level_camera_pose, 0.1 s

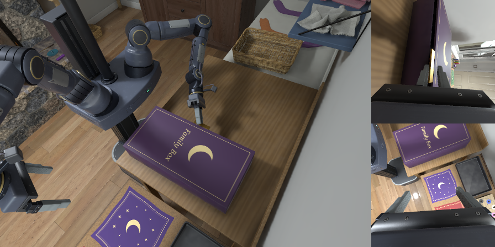R -392 514 188, 32 91 28, 66 0 -75, 110. L -21 817 575, 6 41 -91, -26 -87 -41, 20. Base. Camera 936, -9 82 57, 99 10 0
R402628297532591528566500425110 L495704394506541409474413459020 B500500500

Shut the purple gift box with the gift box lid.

R402629297532591528566500425110 L495705394506541409474413459019
